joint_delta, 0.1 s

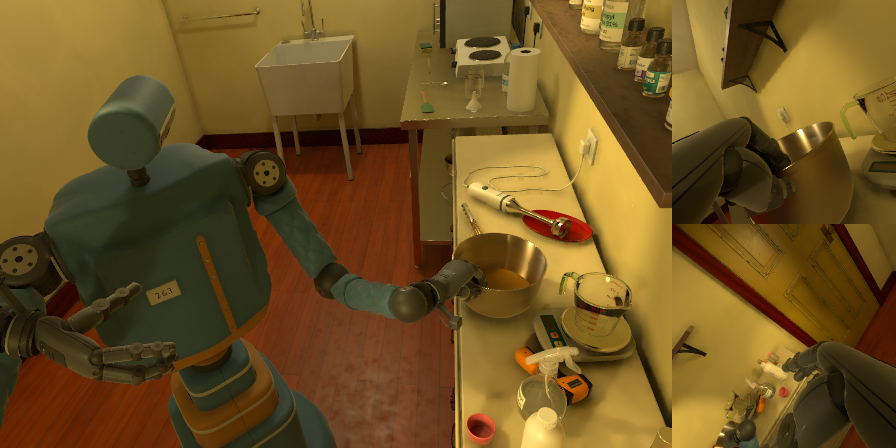R joints 59 36 -13 128 -99 81 -72, 445 -101 427, -10 98 -19, 94 2 -35, 96, tips 17 -13 122, 29 106 124, 6 107 125, -18 107 121. L joints 28 12 3 95 -67 -102 75, 480 536 110, 4 61 -79, 25 -77 -58, 0, tips 17 -44 122, 24 -58 125, 6 -56 125, -13 -42 57. Torso joints 346. Camera 1016 -96 885, -72 40 -57, 56 82 -13

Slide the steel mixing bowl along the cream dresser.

L498502501501500501499500t503482492i499514495m500513493r500500499
